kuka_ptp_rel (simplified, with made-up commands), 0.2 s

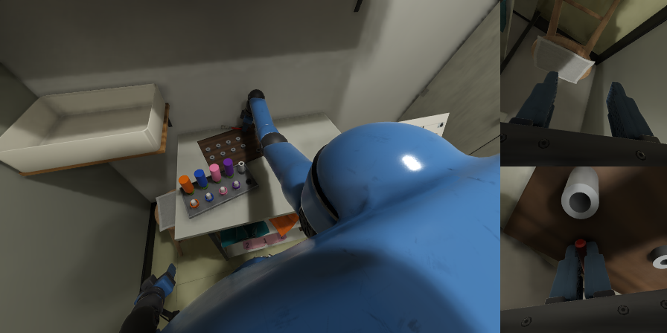R joints 29 57 40 14 -84 -70, 713 -500 826, 30 10 -95, -64 76 -12, 10. L joints -12 -38 140 0 -67 14, 327 163 744, 56 -12 -82, 1 99 -14, 58. Torso joints 542. Base. Head -38 52. Camera 89 -46 1460, 48 -38 -79, -62 -78 0

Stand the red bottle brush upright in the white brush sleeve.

R: PTP_REL {A1 -0.10, A2 -2.88, A3 8.08, A4 -0.09, A5 -5.02, A6 1.32}
R: GRIP(0.0)
L: PTP_REL {A1 0.07, A2 -0.04, A3 0.01, A4 0.05, A5 0.04, A6 -0.07}
